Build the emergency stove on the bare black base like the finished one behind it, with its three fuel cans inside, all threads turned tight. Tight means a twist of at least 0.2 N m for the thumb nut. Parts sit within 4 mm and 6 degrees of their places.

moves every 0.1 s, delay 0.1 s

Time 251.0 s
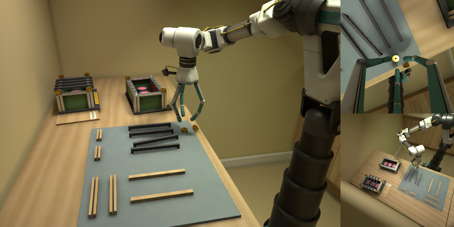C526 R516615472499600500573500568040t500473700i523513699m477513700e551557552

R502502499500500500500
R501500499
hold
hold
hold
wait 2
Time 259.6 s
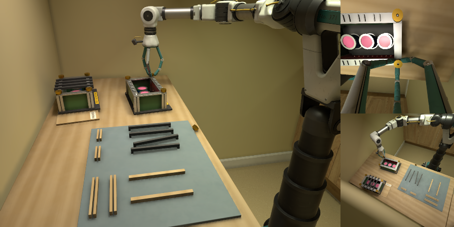C526 R476604579500600500544500590021t500486699i516509699m485509699e566526569

R501498500501574500500
R501498501501574500500
R501498501501575500500
R502498501500575500500
R502498501500575501500i489493496m510496497
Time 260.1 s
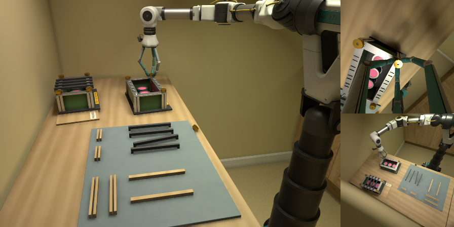C526 R476604579500600500600500505021t500486699i515510699m485509699e565527569

R503498501500574501500
R503498501500574500500
R503498501500575500500
R503498500500575500500i488495496m509494497
R504498500500575500500
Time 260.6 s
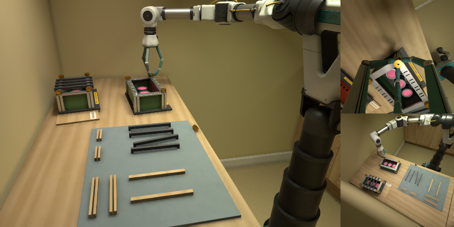C526 R476604580500600500552500415021t500486699i516509699m485511699e566526569

R504498500500575500500
R504498499500575500500
R504498499500574500500
R504498498500574500500
R504498498500575500500
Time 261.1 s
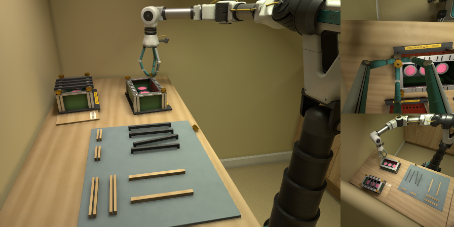C526 R477604580500600500460500408021t500486699i516509699m485510699e566525570

R503498498500575500500t501506498i487496496
R503498498500571500500t500505499i490497498m506495498
R503498498500551500500t500502499i497499499m502498499
R502498498500528501500t500499500i501500500m500501500
Rt500499500m499501500
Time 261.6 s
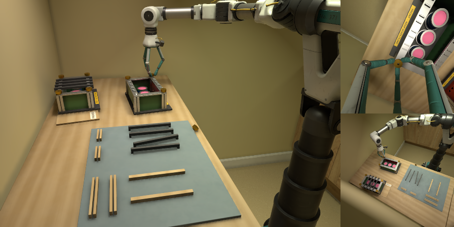C526 R477604580500600500401500488022t500485699i517510699m485510699e567525570

Rt500498500i501501500m498501500
R502498499500501500500t500498500i502502500m498501500
Rt500493500i504503500m495502500
Rt500493500m497501500
Ri502501500
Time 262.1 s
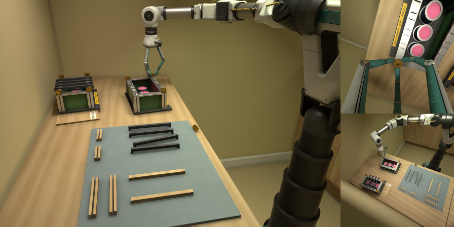C526 R477604580500600500400500494032t500479699i521512699m481512699e567524570

Ri499500500m499500500
R502498499500496500500i499500500
R502499499500475500500
R501499499500451500500
R501498499500433500500
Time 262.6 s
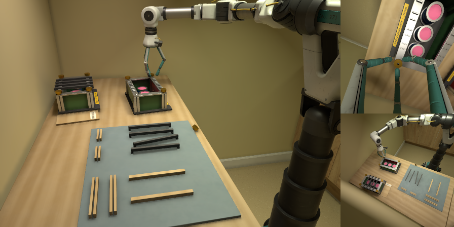C526 R477604580500600500402500479035t500476699i521512699m479512699e567525570

R501498499500426500500
R501498499500424501500
R501498499500423501500
R501498499500422501500
R501498498501422500500
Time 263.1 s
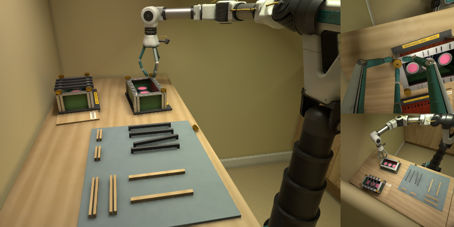C526 R477604580500600500459500409035t500476699i521512699m479512699e567525570

R501499498501422500500
R501498498500422500500
R502498499500422500500
R502498500500423500500
R502499500500423500500
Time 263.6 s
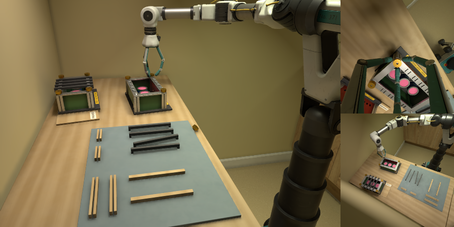C526 R476604579500600500564500424035t500476699i521512699m479512699e566525570

R502499499500422500500
R502499499500422500500
R502498499500422501500
R502498499500422501500
R502498499500422501500
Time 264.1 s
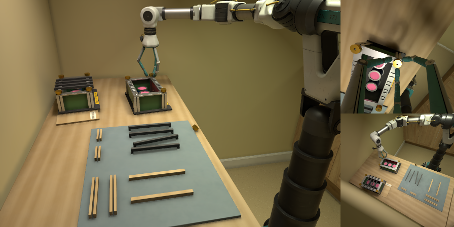C526 R476604580500600500597500524035t500476699i521512699m479512699e566526570

R502498499500423500500
R502498499500423500500
R502498499500423500500
R502498499500422500500
R502498499500422500500
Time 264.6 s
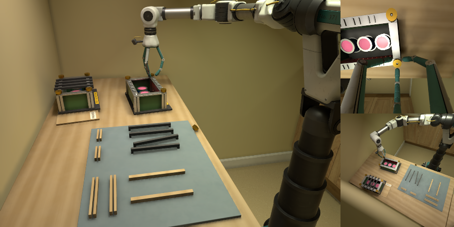C526 R477604579500600500511500599035t500476699i521512699m479512699e566525570

R502498499500422500500t500503500i499499500m501499500
R502498499500422500500t500505500i497498500m503498500
R502498499500426500500
R502498499500447500500t500505500i497498500m503498500
R502498499500471500500t500505500i497498500m503498500
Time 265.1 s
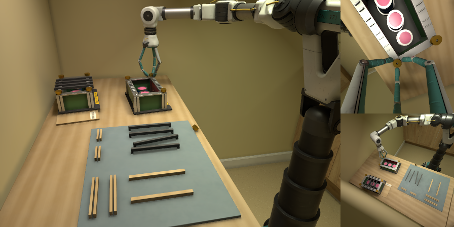C526 R477604579500600500422500563029t500480699i519511699m482511699e566525570

Rt500505500i497498500m503498500
Rt500499500i497498501m503498501
Rt500502499i501500500m500500501
Rt500506498i495497498m505497498
R502499499500513501500t500511497i490494496m510494496
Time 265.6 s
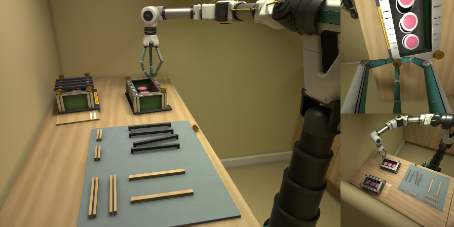C526 R477604579500600500409500541024t500482700i516509700m484509700e566525570

R501499499500537501500t500513496i486492495m514492494
R501499500500559501500m513492495
R501499499500572500500m512492495
R501499499500576500500i487494496
R501499500500577500500
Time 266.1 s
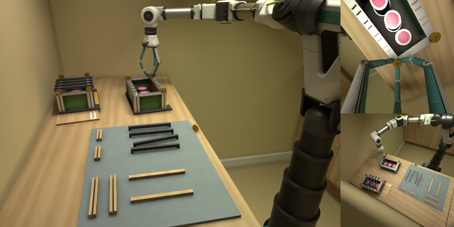C526 R477604579500600500443500582021t500484699i515508699m485509699e566525570

R501499500500577501500
R501499500500578501500
R501499500500578500500
R502499500500578500500
R502499500500578500500
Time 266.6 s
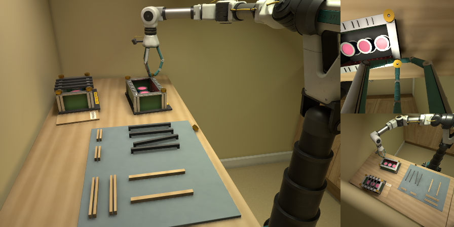C526 R476604579500600500548500588021t500484699i515509699m485509699e566525570

R502499500500578500500i488492496m512491496
R502499500500578500500
R502499500500578500500
R502499499500578500500
R502499499500578500500
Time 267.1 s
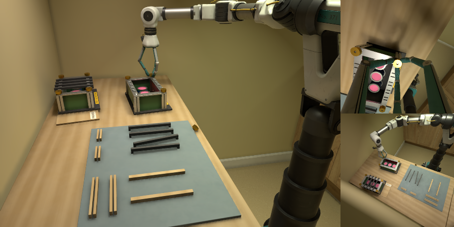C526 R476604579500600500600500496021t500484699i515509699m485509699e566525570

R502499499500578500500
R502499499500578500500
R502499499500577500500
R502499499500577500500
R502499499500578500500
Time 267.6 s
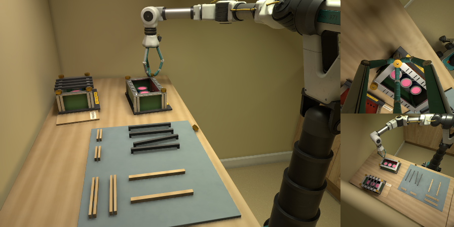C526 R476604580500600500530500405021t500484699i515508699m485509699e566525570

R502499499500578500500
R502499499500578500500
R502499499500578500500
R502499499500578500500
R501499499500578501500
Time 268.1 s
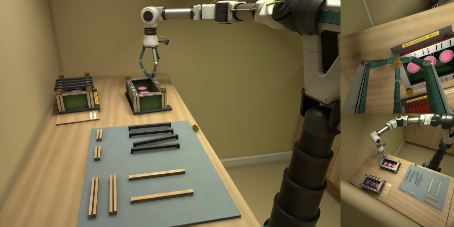C526 R477604580500600500427500431021t500484699i515508699m485509699e566525570

R501499499500564501500t500505499i493496498m506495498
R501499499500541501500t500501500i499500500m499500500
Rt500499500i501501500m499501500
Rt500499500m498501500
Rt500499500i502502500m498501500
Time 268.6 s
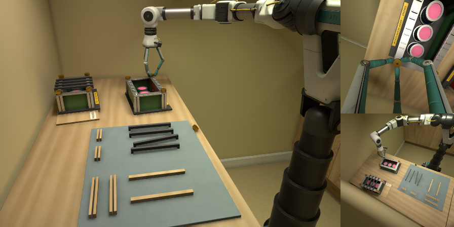C526 R476604580500600500400500492024t500482700i517508699m484509699e566525570

R502498499t500498499i502502500m497501500
Rt500494499i504503500m496502500
Rt500494499
Rt500496500
hold
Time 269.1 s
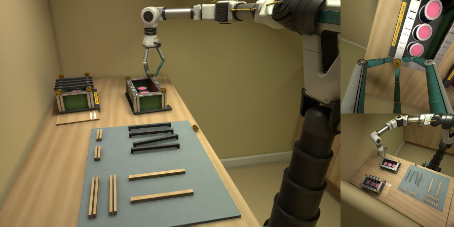C526 R476604580500600500400500494035t500475699i521512699m480512699e566525570

R502498499500487500500t500501501
R502498499500463500500
R502498499500441500500
R502499499500429500500
R502499499500424500500
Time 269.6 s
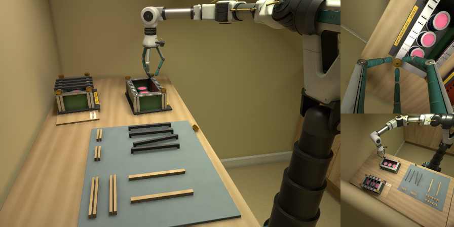C526 R476604580500600500408500462035t500476700i521512699m479512699e566525570

R502498499500423500500
R502498499501422500500
R502498499501423501500
R502498499500422501500
R502498499500422500500
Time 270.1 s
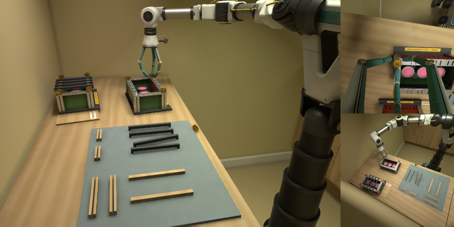C526 R476604580500600500492500400035t500476700i521512699m479512699e566525570

R502498499500422500500
R502499499501423500500
R502498499500423500500
R502498499500423500500
R501498499500422500500
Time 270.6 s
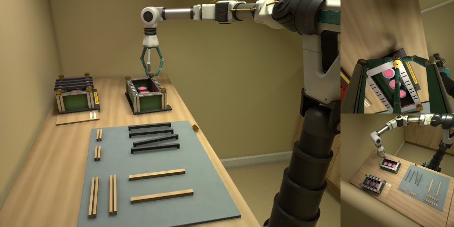C526 R477604580500600500591500458035t500476700i521512699m479512699e566525570

R502499499500422501500
R502499499500422501500
R502498499500422501500
R502498499500422500500
R502498499501423500500
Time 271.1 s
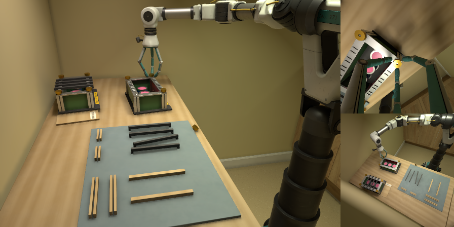C526 R476604579500600500584500554035t500476700i521512699m479512699e566525570

R502498499500423500500
R502498499500423500500
R502498499500422500500
R502499499500422501500
R501498499500422501500t500506500i496498500m504498500
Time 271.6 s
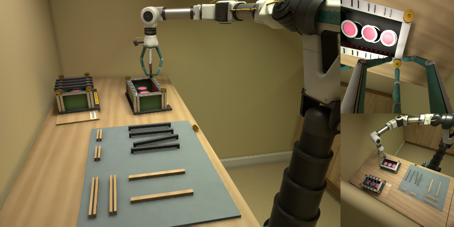C526 R476604579500600500477500597035t500476700i521512699m479512699e566525570

R502498500500422500500
R502498499500436500500t500506500i496498500m504498500
R502499499500459500500t500506500i496498500m504498500
Rt500501499i496498500m504498500
R502498500t500500499i496498500m504498500
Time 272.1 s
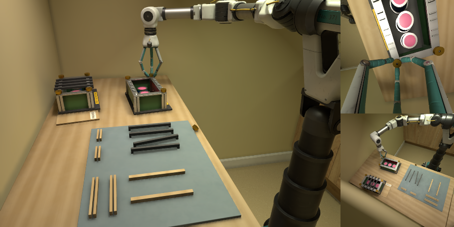C526 R476604579500600500411500546024t500482700i517510699m484510699e566525570

Rt500504499i498498499m503498499
Rt500510498i493495497m507496497
R502498499501504500500t500514496i488493495m512493495
R502498499501525500500t500514496i486492495m513493495
R501498500500549500500m512492495
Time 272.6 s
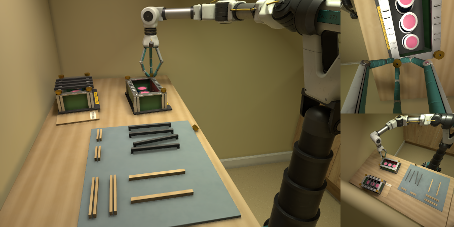C526 R477604579500600500409500542021t500483700i515509699m485509699e566525570

R501498500500567500500
R501498500500574501500t500512496i486492495
R501498499500577501500
R502498499500578501500
R502498500500578500500
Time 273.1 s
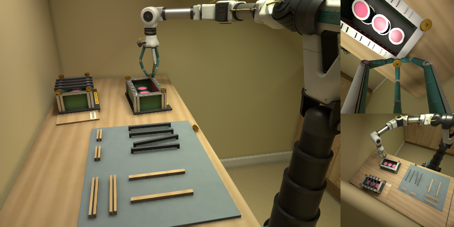C526 R477604580500600500473500596021t500483700i515508699m486509699e566525570

R501498500500578500500i487492495m511490496
R501498500500578500500
R502498500500578500500
R502498499500577500500
R502498499501577500500
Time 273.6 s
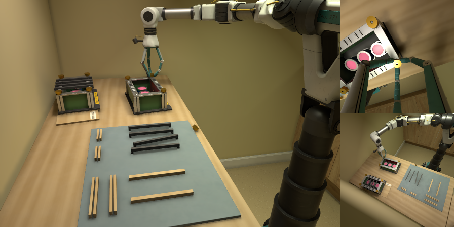C526 R476605580500600500574500567021t500484699i514509699m485509699e566525570

R502498499501578500500
R502498499500578500500
R502498499500578501500
R502498500500578500500
R502498499500578500500
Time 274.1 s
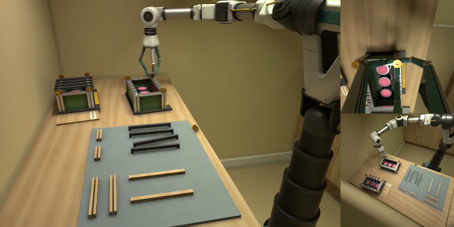C526 R476605580500600500593500463021t500484699i514509699m485509699e566525570

R501498499500578500500
R502498499500578500500
R502498499500578500500
R502498499500578500500i487490495m511489495
R502498500500578500500
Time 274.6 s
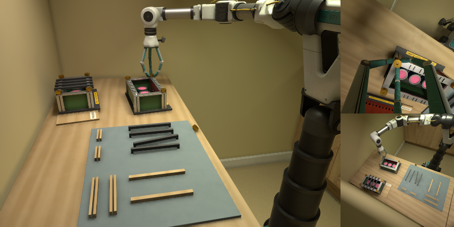C526 R476605580500600500507500400021t500484699i515509699m486509699e566525570

R502498500500578500500
R502498500500578500500
R502498499500578500500
R502498499500573500500t500509497i490493496m508492496
R502498499500553500500t500503499i496498499m503497499
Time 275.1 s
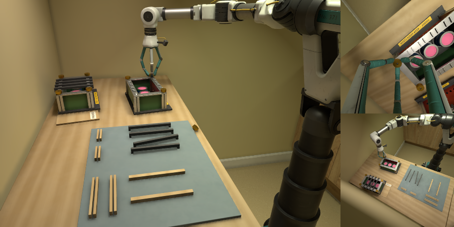C526 R476605580500600500409500459021t500484699i515509699m486509699e566525570

Rt500499500i500501500m499500500
Rt500499500i501501500m499501500
Rt500498500i501501500m498501500
Rt500498500i502501500m498501500
Rt500495500i504503500m495502500
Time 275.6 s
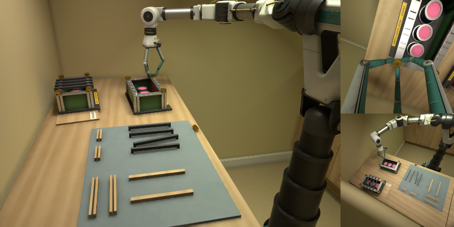C526 R477605580500600500400500494025t500482699i517510699m485510699e566525570

Rt500495500i504502500
Ri502501500m496501500
hold
R502498499501496500500
R502498499501476500500
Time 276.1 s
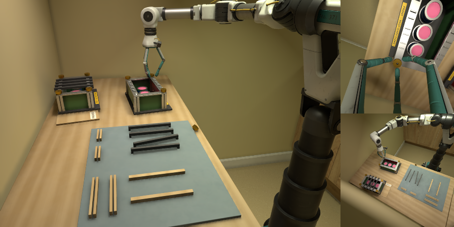C526 R477605580500600500400500493035t500476699i521512700m479512699e566525570

R501498499500452500500
R502498499500434500500
R502499499500426500500
R502499499500423500500
R502498499500423500500
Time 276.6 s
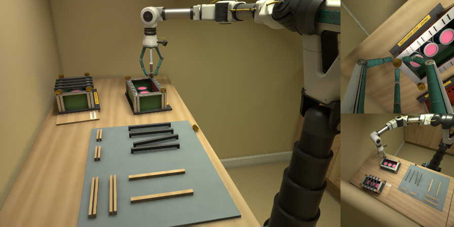C526 R476605580500600500424500435035t500476699i521512700m479512699e566525570

R502498499500423500500
R502498499500423500500
R502498499500422501500
R502498499500422500500
R502498500500422500500
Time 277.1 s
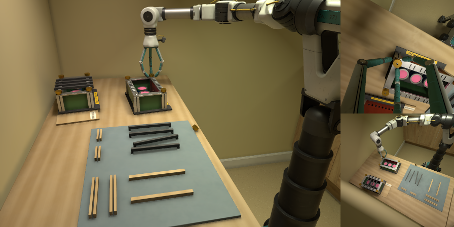C526 R476605580500600500524500403035t500476699i521512700m479512699e566525570

R502498499500422500500
R501499499500422500500
R502498499500423501500
R502498499500423501500
R502498499500423500500
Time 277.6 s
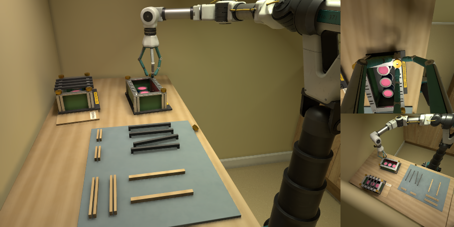C526 R476605580500600500598500479035t500476699i521512700m479512699e566525570

R502498499500422500500
R502499499500422500500
R502498499500422500500
R502498499500422501500
R502498499500423501500
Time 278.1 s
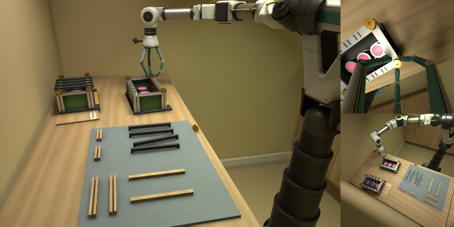C526 R477605580500600500562500579035t500476699i521512700m479512699e566525570

R502498500500423500500
R502498500501423500500
R502498499500422500500t500503500i497499500m502499500
R502498499500422500500t500505500i496498500m504497500
R502498499500426500500t500505500i496498500
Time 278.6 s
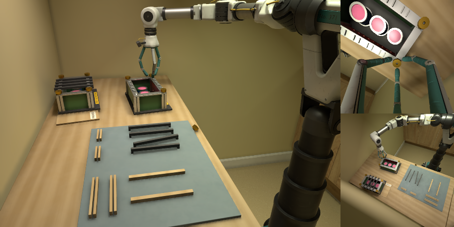C526 R476604580500600500447500585033t500478699i519511700m480512699e566525570

R502499499500447500500t500505500i496497500m504498500
R501499499500471500500t500505500i496497500m504498500
Rt500501500i500499500m504498500
Rt500499500m504498500
Rt500505498i494497498m504498498
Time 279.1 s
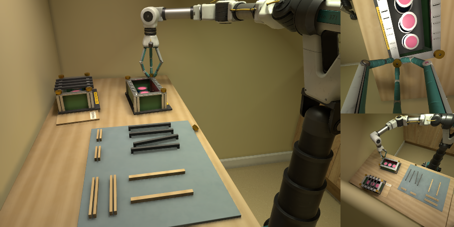C526 R476604580500600500409500542024t500481700i516509700m485509700e566525570

Rt500511497i488494496m508495497
R502498499500513500500t500508498i492496498m504498498
R502498499500537501500t500508498i492495498m506497498
R502498500500559501500t500508497i491495497m508495497
R502498500501571500500t500509497i490495496m508494497
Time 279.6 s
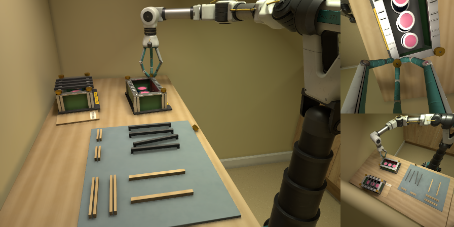C526 R476605580500600500416500554022t500483699i516508700m486509699e566525570

R502498500500576500500
R501498499500577500500
R502498499500578501500
R502498499500578500500
R502498500500578500500
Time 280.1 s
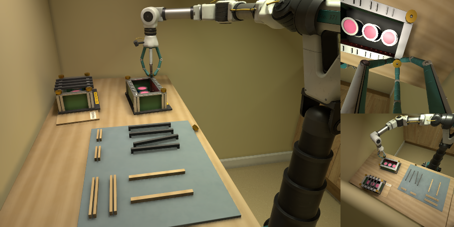C526 R476605580500600500506500600021t500483699i515508699m486509699e566525570

R502498500500578500500
R502498500500578500500
R502498499501578500500i491495497m508493497
R502498499500578500500
R501498499500578500500
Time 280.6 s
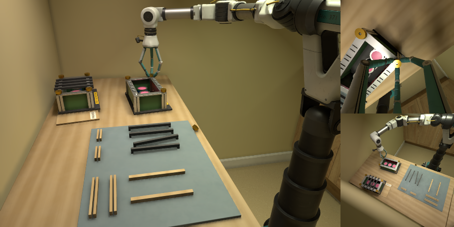C526 R477605580500600500592500538021t500483699i515508699m485509699e566525570

R502498499500578501500
R502498499501578500500t500508498
R502498499501577500500
R501498499500577500500
R501498500500578501500
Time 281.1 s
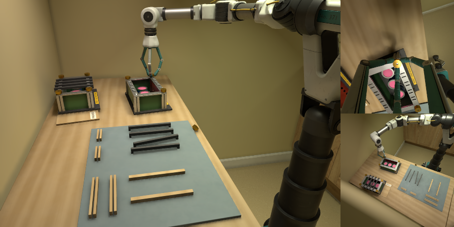C526 R477605580500600500575500434021t500483699i515508699m485509699e566525570

R502498500500578501500
R502498499500578500500i489494497m509491496
R502498499500578500500t500509498i487493496m510490496
R501498499500578500500t500510497i486492495m511489495
R502498500500578500500t500507498i490495497m508491497
